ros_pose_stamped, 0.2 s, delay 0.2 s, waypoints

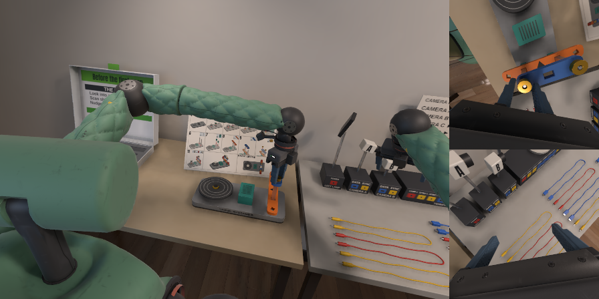R 653 -711 255, 32 -35 -88, -53 -84 14, 110. L 598 -329 188, 0 0 -100, 84 -54 0, 35. Base. Camera -105 -267 679, 85 16 -50, 21 -98 6
right_pose: {position: {x: 0.6527, y: -0.7107, z: 0.2546}, orientation: {x: 0.936, y: -0.253, z: 0.207, w: 0.130}}
right_gripper: {position: 0.1100}
left_pose: {position: {x: 0.5978, y: -0.3292, z: 0.1882}, orientation: {x: -0.878, y: -0.478, z: -0.003, w: 0.001}}
left_gripper: {position: 0.0347}
base: {forward: 0.0000, left: 0.0000, turn_left: 0.000}

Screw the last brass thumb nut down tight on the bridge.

right_pose: {position: {x: 0.6529, y: -0.7113, z: 0.2542}, orientation: {x: 0.938, y: -0.246, z: 0.206, w: 0.128}}
left_pose: {position: {x: 0.5976, y: -0.3290, z: 0.1881}, orientation: {x: -0.870, y: -0.492, z: -0.001, w: 0.000}}
base: {forward: -0.0001, left: 0.0000, turn_left: 0.000}
